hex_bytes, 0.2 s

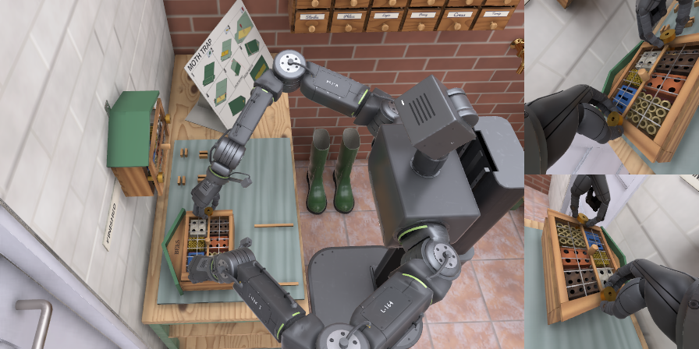R -146 1035 580, -1 100 -1, -74 -1 -67, 19, tips 12 23 104, 20 55 105, 5 55 105, -8 33 51, -17 33 47. L -139 1036 392, -1 100 0, 94 1 -34, 19, tips 13 -24 104, 20 -56 105, 5 -55 105, -8 -33 51, -18 -33 46. Base. Camera 1953, 1 83 56, 100 -1 0

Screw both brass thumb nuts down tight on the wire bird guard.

7FE8008078027DEC4AF178008008008008008008008008007F48007F27FD8017F08057F78027F181DC64F168008008008008008008008107FC8018017EF7FE7FF7F4800800800
